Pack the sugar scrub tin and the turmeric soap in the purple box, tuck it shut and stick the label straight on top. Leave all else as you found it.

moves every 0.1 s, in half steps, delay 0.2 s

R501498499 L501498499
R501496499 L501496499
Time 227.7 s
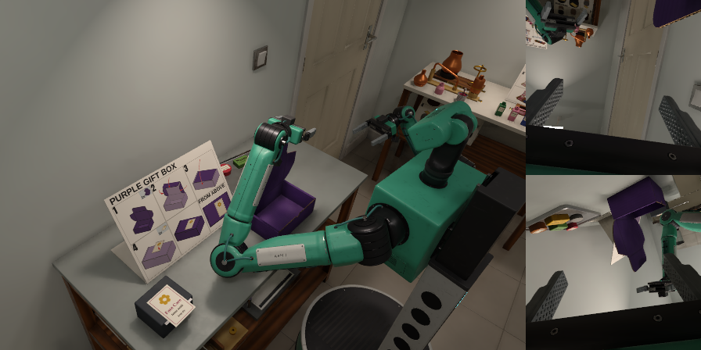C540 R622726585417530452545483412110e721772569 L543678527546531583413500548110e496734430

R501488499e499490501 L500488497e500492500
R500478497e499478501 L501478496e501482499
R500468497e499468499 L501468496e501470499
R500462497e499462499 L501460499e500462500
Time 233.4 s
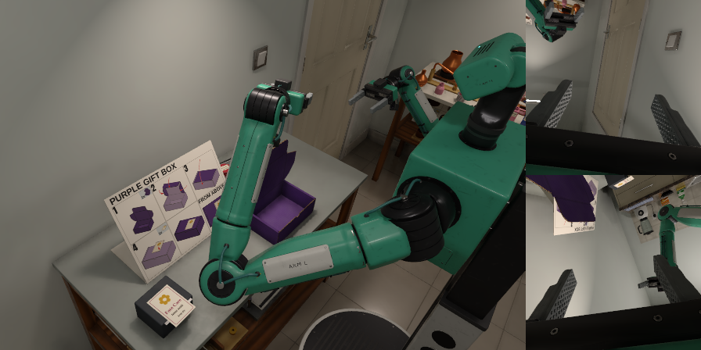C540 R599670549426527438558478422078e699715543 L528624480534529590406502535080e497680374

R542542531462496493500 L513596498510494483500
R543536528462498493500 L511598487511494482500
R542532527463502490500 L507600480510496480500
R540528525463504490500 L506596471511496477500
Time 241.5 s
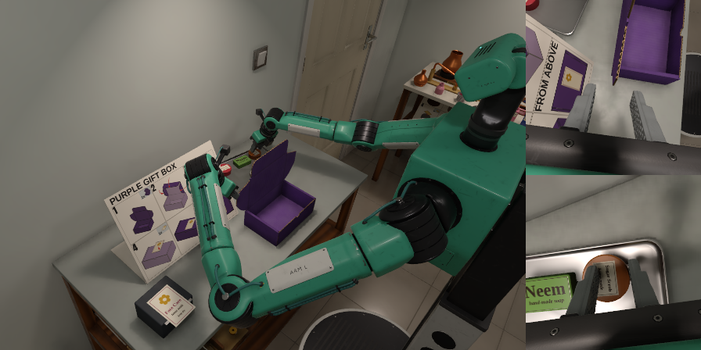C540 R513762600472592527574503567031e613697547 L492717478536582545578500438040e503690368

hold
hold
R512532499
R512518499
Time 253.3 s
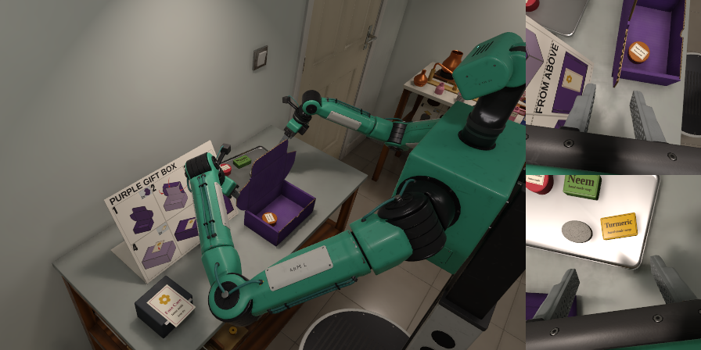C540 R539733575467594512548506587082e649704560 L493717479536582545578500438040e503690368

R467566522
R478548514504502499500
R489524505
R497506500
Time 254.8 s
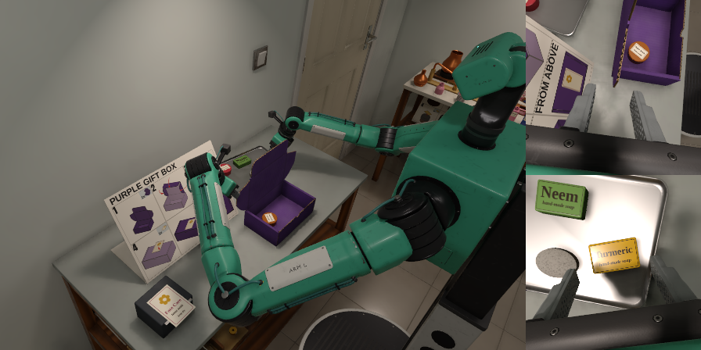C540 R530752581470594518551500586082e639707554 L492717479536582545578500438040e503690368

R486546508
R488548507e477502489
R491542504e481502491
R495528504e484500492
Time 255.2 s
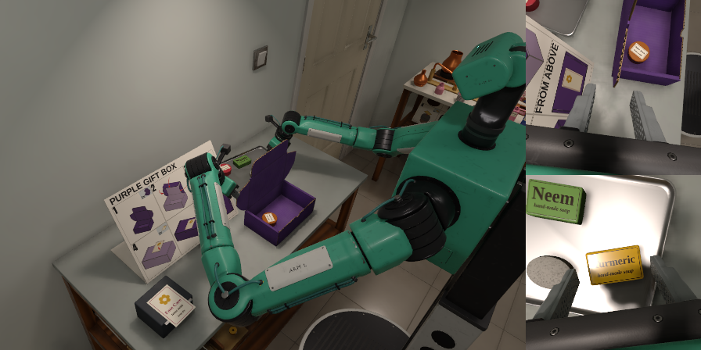C540 R527760583470594517550500587082e636707553 L492717479536582545578500438040e503690368

R498520501
R498514501
R500510500
R500506500
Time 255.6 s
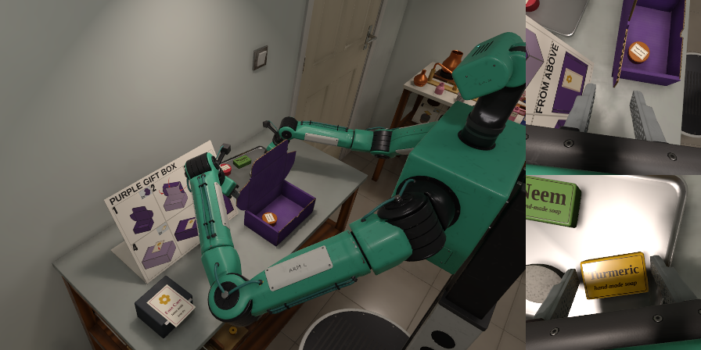C540 R526766584470594517550500587082e633708551 L493717479536582545578500438040e503690368

hold
hold
R503498500500500500460
R503498500500500500460
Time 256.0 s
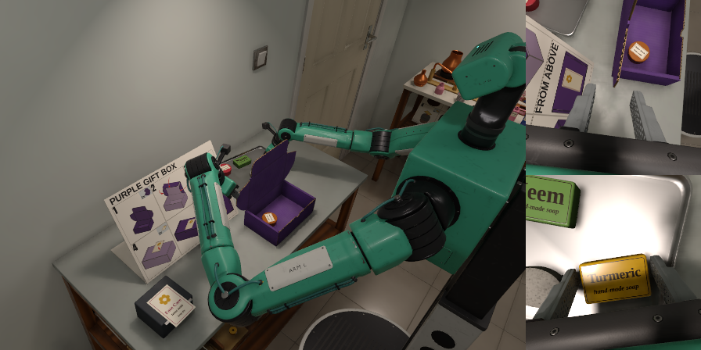C540 R525767584470594517550500587082e633708550 L492717479536582545578500438040e503690368

R502498499501500502460
R502498499501500502490
R503496500500500500490
R503484500500500500490
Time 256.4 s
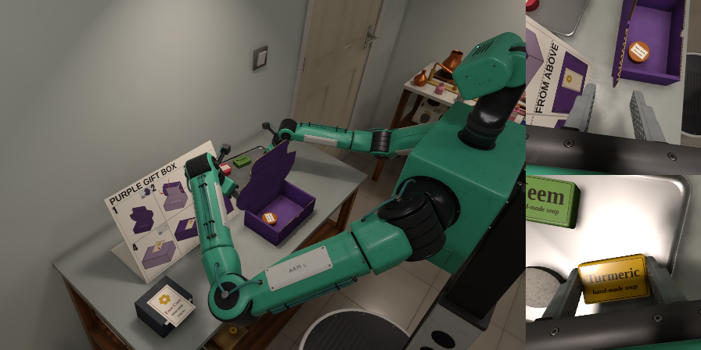C540 R525767584469593518550500587069e633708550 L492717479536582545578500438040e503690368

R502468499
R502450499
R503440500
R503442500
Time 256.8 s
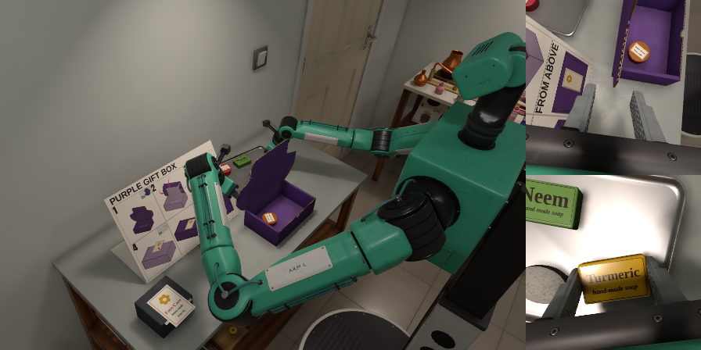C540 R525763584469593518550500587069e633708551 L492717479536582545578500438040e503690368

R502454499
R502474499
R503490500
hold
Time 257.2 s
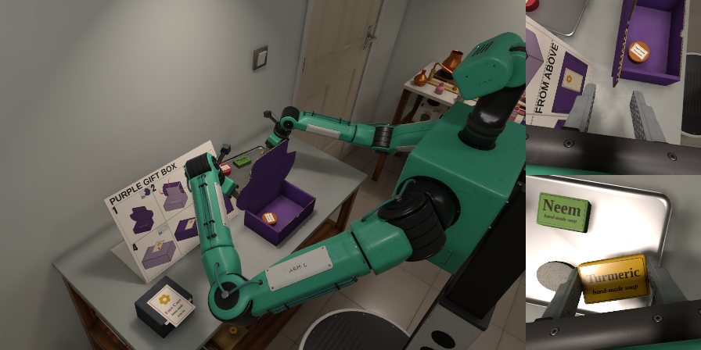C540 R525753584469593518550500587069e634705554 L493717479536582545578500438040e503690368

hold
R513476491498500501500
R527454483495500504500
R544432475494500505500
R556418471492500506500
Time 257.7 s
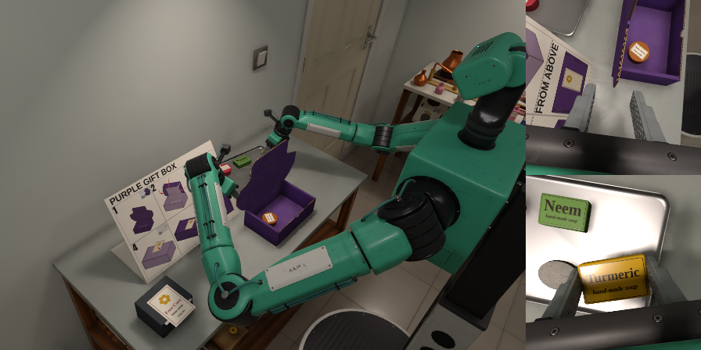C540 R526751583469593517550501587069e635705555 L492717479536582545578500438040e503690368

R561412468492500506500
R562414462491500504500e552488524
R561416455491502504500
R563418447494502505500
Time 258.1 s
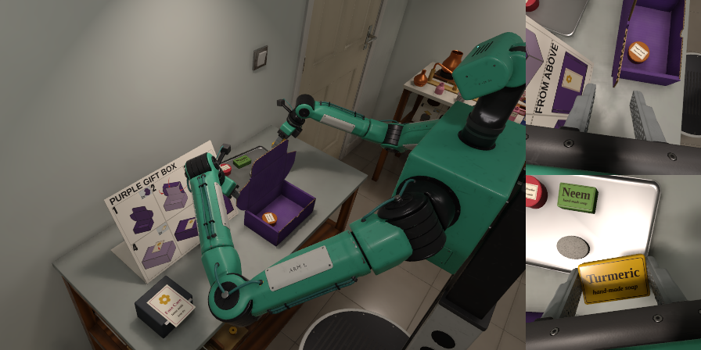C540 R538733576464593512550508586069e649704560 L493717479536582545578500438040e503690368

R559426435494502505500
R551434423494504505500
R540450409494504502500
R529468397496504501500
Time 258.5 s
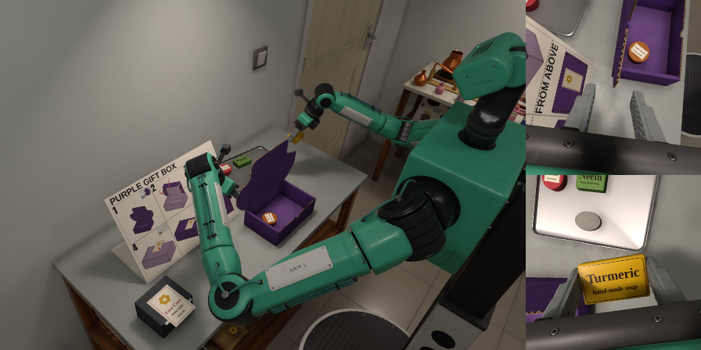C540 R549718566461592509551513585069e657703562 L493717479536582545578500438040e503690368

R514488391498504501500
R503508389
R491526393500504500500
R484540400502504499500
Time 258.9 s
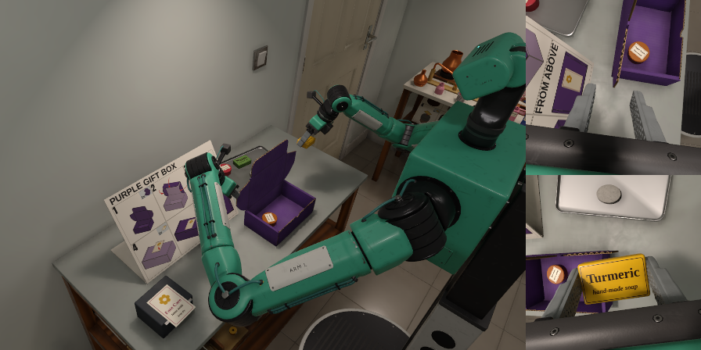C540 R555711546460591508553516583069e657706559 L493717479536582545578500438040e503690368

R479556411503504498500
R477568421503504498500
R474582434503504498500
R477590448504504495500
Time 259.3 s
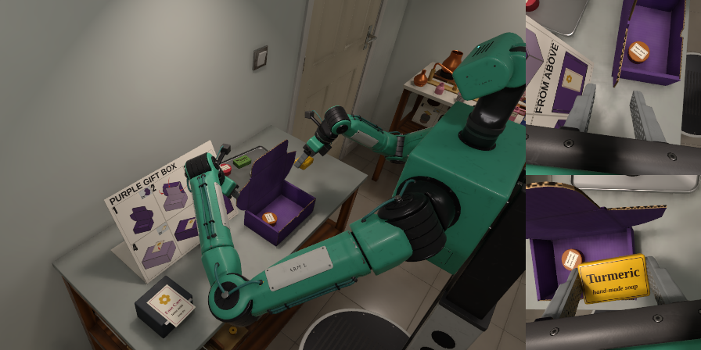C540 R552720525461592511556514582069e649714550 L492717479536582545578500438040e503690368

R481598464505504494500
R486604478507506492500e495520469
R491606491509506491500
R497602500509506491500
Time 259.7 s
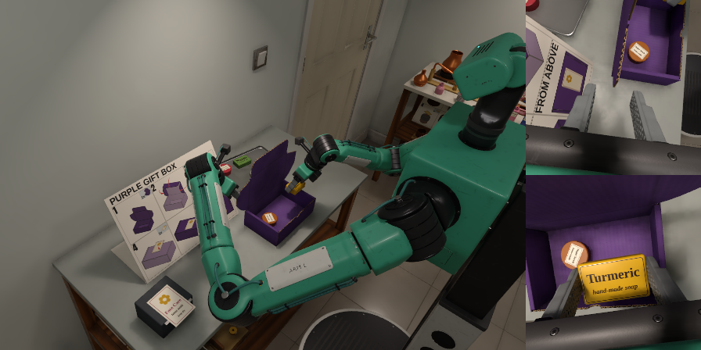C540 R546742513466593516559508580069e645722539 L492717479536582545578500438040e503690368

R503584500505504494500
R504562502502502496500
R504542502
R503528500500500500512
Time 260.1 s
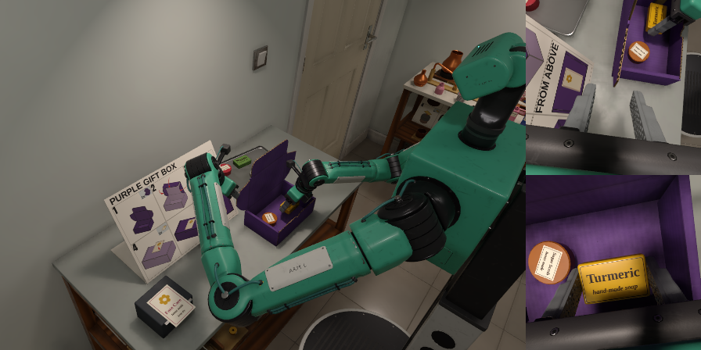C540 R545760512472594521562501578069e645725535 L492717479536582545578500438040e503690368

R503512500
R503502500
hold
hold
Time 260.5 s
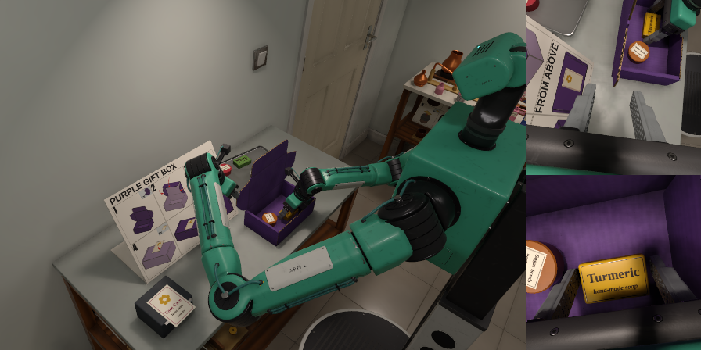C540 R545767512473594522563500578081e647726534 L492717479536582545578500438040e503690368

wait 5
R504478502
R503458500e489490515
R502454499501494502500
R500460497501488502500
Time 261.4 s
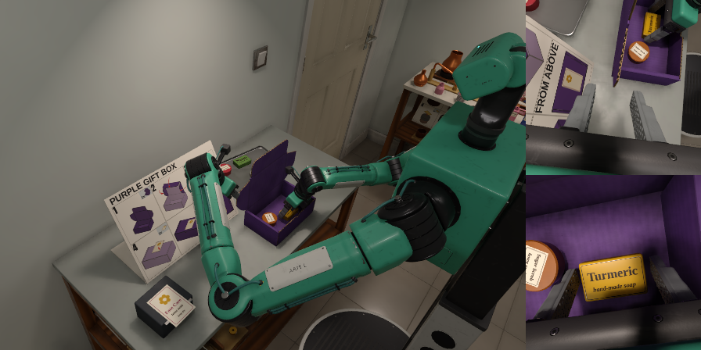C540 R545765512473594522563500578081e647726534 L492717479536582545578500438040e503690368

R498460494500478503500
R499454491498470504500
R500448490498466504500
R503444490499464506500
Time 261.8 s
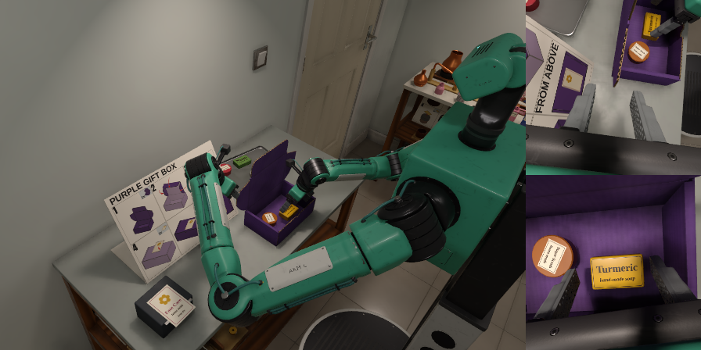C540 R544754511468593517550501587081e645722540 L492717479536582545578500438040e503690368

R506438498501464504500
R512436503501464504500
R519434513499464506500
R527434523499464506460
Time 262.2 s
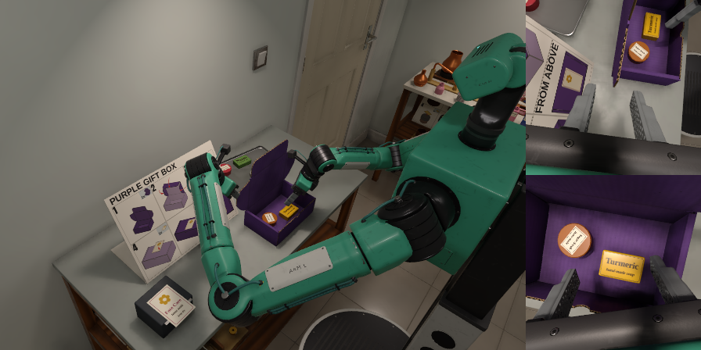C540 R545743510462592509529502596081e646718545 L492717479536582545578500438040e503690368

R529434533500464507460
R532436541500464507461
R535440548499464506500e550444555
R537444554499464506500
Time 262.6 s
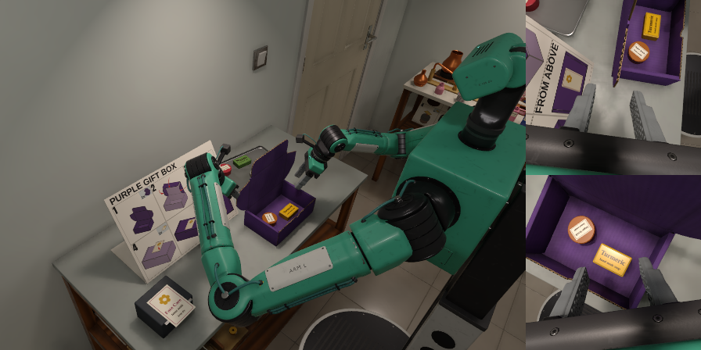C540 R550730516457590498502503600046e652710555 L492717479536582545578500438040e503690368

R535450558499464506500
R534458560499464506500
R526466560499464506500
R521472559498464507500
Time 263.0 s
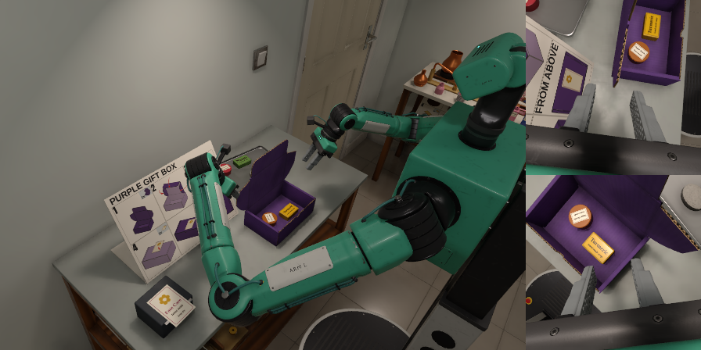C540 R558718528455588486475503597040e664699566 L493717479536582545578500438040e503690368

R512482558498464507500
R505490554498464507500
R493498552498464507500
R487504549498466507500
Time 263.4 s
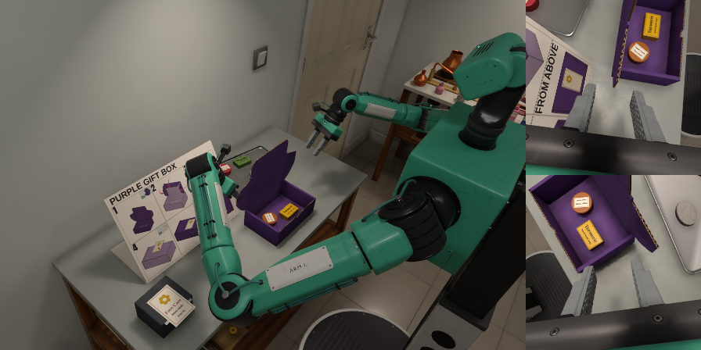C540 R561713542457585471447503585040e674689571 L493717479536582545578500438040e503690368

R479510545498466507500
R476514542498468507500
R479512535499474506500
R484508526501482504500
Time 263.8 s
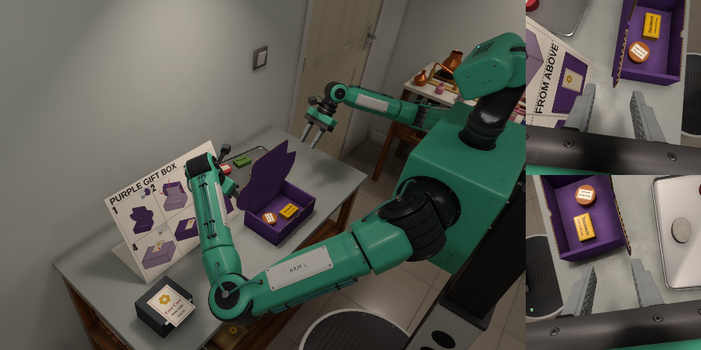C540 R557716552462583458428501569040e669689572 L493717479536582545578500438040e503690368

R494504512501490502500
R500500503
hold
hold
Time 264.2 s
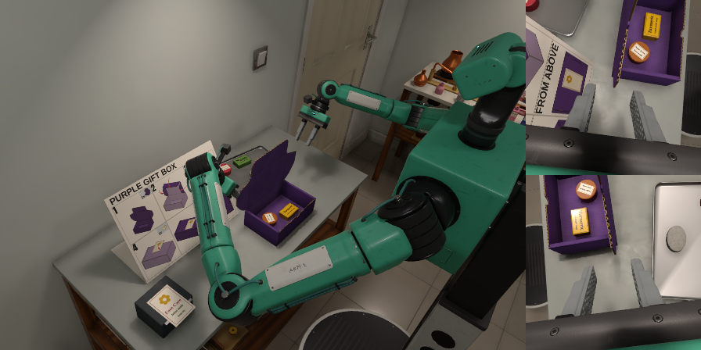C540 R555717556464582455422500562040e666689572 L493717479536582545578500438040e503690368

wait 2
R492516489 L510520503
R481534477 L518542511
R475552469 L527558523
R472558466498500501482 L530560530500500500482
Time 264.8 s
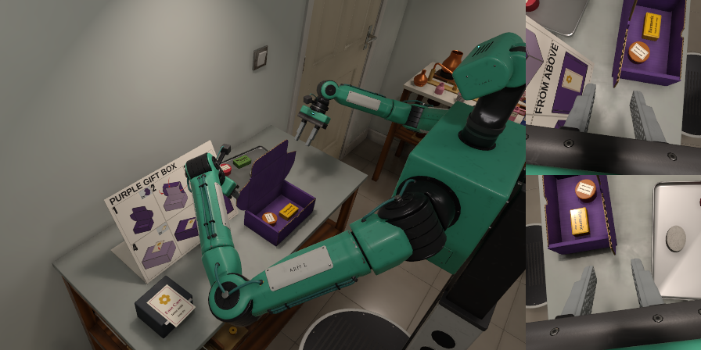C540 R554718555464582456422500563040e665690571 L493718479536582545578500438040e503691368

R478552469 L524552527
R486536478 L517536520
R496516488 L511518509
R501504494
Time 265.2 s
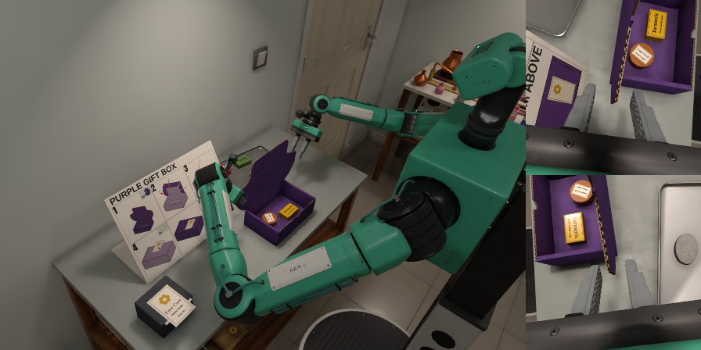C540 R548730549464582455422500562022e661696567 L498731485536582545578500438040e506697372

hold
R502498499500500500478 L500496497501500502478
hold
L500498500
